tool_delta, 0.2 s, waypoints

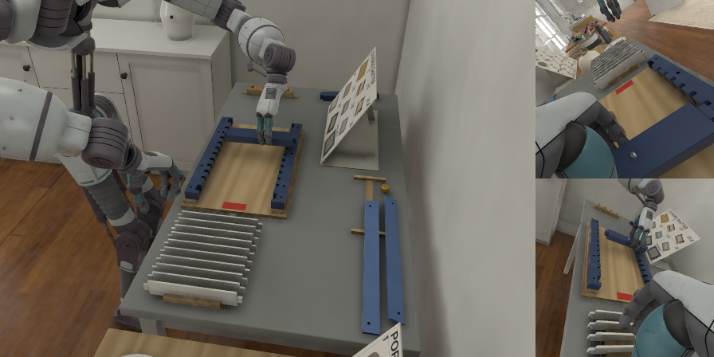R -269 746 933, -1 100 0, 61 1 79, 50, tips 22 23 153, 30 93 155, 6 93 154. L -1 843 1396, 0 100 0, 18 0 98, 49, tips 21 -23 153, 29 -92 154, 5 -92 154. Base. Camera 1736, 0 59 81, 100 0 0

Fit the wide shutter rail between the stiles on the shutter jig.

R500500499500500500499t500500500i500500500m500501500 L506434498501500500485t503463490i500526493m501513496 B500500500
